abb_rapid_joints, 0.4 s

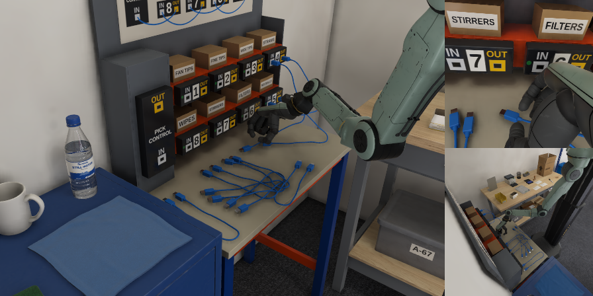R joints 30 15 79 38 -67 -14, 651 -138 48, 10 49 -87, 98 -21 -1, 11, tips 22 35 129, 23 78 131, 8 52 89, -14 49 80. Torso joints 735. Base. Camera -176 830 714, 63 -61 -48, -69 -72 2
MoveAbsJ [29.6,15.5,79.1,37.6,-66.9,-13.6], vmax, fine, tool0;
g_MoveTo 11.4;
Set_thumb [22.0,34.7,128.6];
Set_index [23.2,78.2,130.7];
Set_middle [8.2,52.3,89.4];
Set_ring [-13.6,48.6,79.5];
Set_torso [734.9];
Set_base [0.0,0.0,0.0];

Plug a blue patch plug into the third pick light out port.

MoveAbsJ [29.6,15.7,77.2,38.2,-65.7,-15.1], vmax, fine, tool0;
Set_thumb [21.5,34.3,128.7];
Set_index [22.9,78.6,130.5];
Set_middle [8.2,52.7,88.7];
Set_ring [-13.6,48.6,79.4];
